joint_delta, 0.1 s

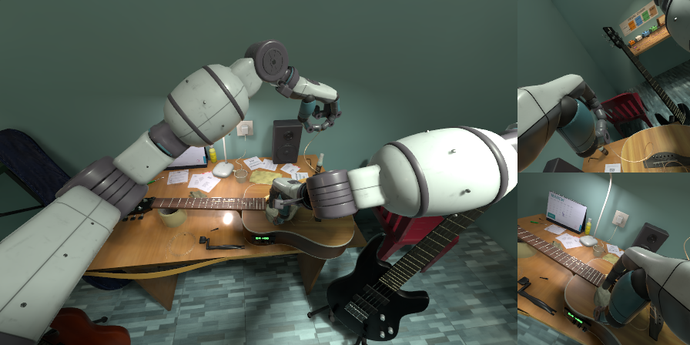R joints -49 126 59 137 34 -58 104, 588 -94 167, 5 23 -97, 100 6 6, 23, tips 21 28 153, 22 88 155, 8 55 93. L joints 101 12 -56 90 81 -67 -11, 720 -244 371, 5 -27 -96, -17 95 -27, 0, tips 24 -49 134, 28 -66 135, 9 -55 81. Torso joints 425. Base. Head -6 40. Camera 225 -8 637, 76 -8 -64, -10 -99 0

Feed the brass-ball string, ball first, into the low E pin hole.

R492533495473494480535499t500500500i500500500m500500500 L500500500500499500501500t501496498i501504498m500500500 B500500500 E500500
